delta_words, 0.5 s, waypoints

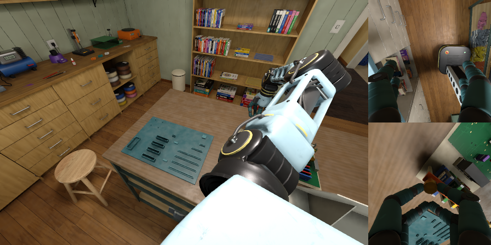R 380 501 570, -8 100 -2, 24 -1 -97, 19, tips 18 -16 131, 19 19 131, -19 4 127, -19 -7 128. L -410 429 -233, 0 100 0, 58 0 82, 112, tips 19 66 131, 19 -66 131, -19 -66 131, -19 66 131. Base. Head -55 44. Camera 660, 0 70 72, 100 0 0

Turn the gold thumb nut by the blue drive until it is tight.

R right 7 away 18 cw 72 tipright 1 close 15t500513495i500480492m500492495r500509496 L left 1 near 1 tipaway 0 B500500500
